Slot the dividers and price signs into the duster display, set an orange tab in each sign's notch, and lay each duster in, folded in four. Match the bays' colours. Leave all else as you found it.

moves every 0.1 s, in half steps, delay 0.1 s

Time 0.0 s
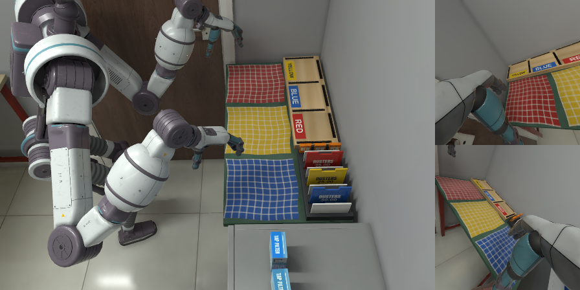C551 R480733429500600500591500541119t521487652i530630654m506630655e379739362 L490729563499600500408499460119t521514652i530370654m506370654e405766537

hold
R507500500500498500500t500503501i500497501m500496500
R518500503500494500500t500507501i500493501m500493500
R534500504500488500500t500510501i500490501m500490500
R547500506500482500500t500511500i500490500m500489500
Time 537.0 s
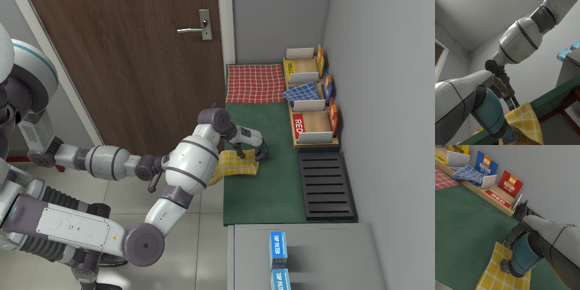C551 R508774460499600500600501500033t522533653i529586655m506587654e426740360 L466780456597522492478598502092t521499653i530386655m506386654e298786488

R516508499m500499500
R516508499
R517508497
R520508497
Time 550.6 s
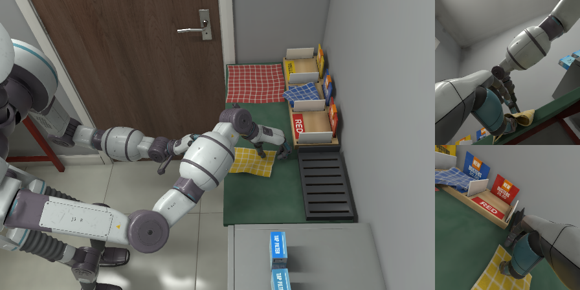C551 R529774459504600500600496499040t521528653i530588655m506588654e430734368 L477772463594522476478597505050t521477653i530407654m506407654e313784512

hold
hold
hold
R500504497 L502502501499500502500t500496500i500504500m500504500
L502504501t500495500
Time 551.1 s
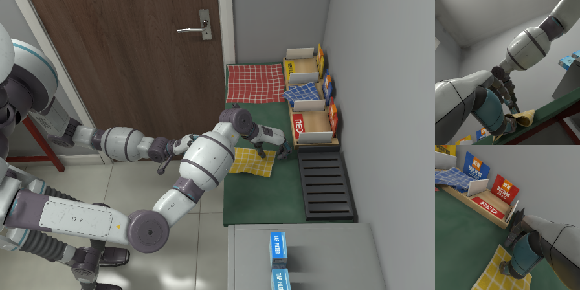C551 R529774459504600500600496499040t521528653i530588655m506588654e430734368 L477772463594522476478597505050t521477653i530407654m506407654e313784512

Rt500499500 L500506500i500504500m500504500
L500506500t500496500i500504500m500504500
L500506500t500496500i500504500m500504500
Rt499499501 L500506500i500504500m500504500
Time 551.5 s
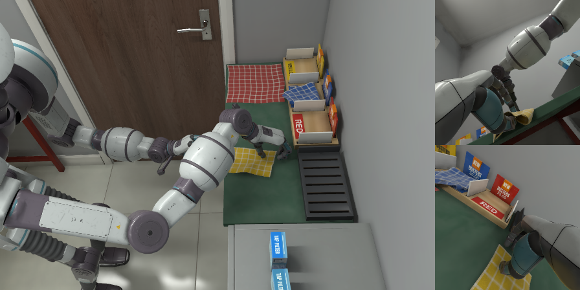C551 R529774459504600500600496499040t522528653i530588655m506588654e430734367 L477773463594523476478597505039t521472653i530413654m506412654e313784512

L500506500t500496500i500504500m500504500
L500506500t500496500i500504500m500504500
Rt499498500 L500506500t500496500i500504500m500504500
L500506500t500496500i500504500m500504500
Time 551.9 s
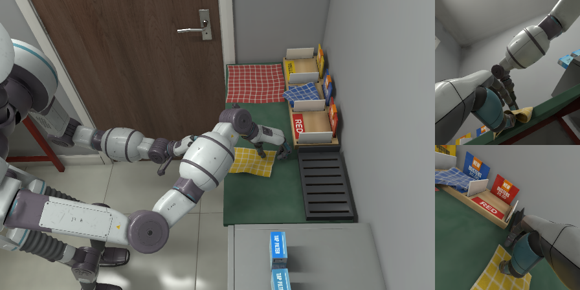C551 R529773459504600500600496499039t522528654i530588655m506588654e430734367 L477774463594523476478597505029t522467653i530418654m506418654e312784512

L500506500t500496500i500504500m500504500
L500506500t500496500i500504500m500504500
L500506500t500496500i500504500m500504500
L500506500t500496500i500504500m500504500
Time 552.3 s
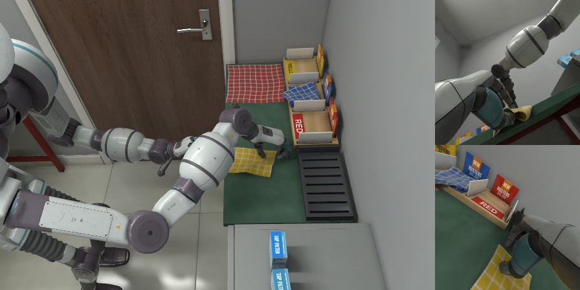C551 R529774459504600500600496499040t522528653i530588655m506588654e430734367 L477776463594523476478597505020t522463653i530423654m506422654e312784512

L500506500t500495500i500505500m500504500
L500508500t500495500i500505500m500504500
Rt498498500 L500508500t500495500i500505500m500504500
Lt499495500i500505500m500504500
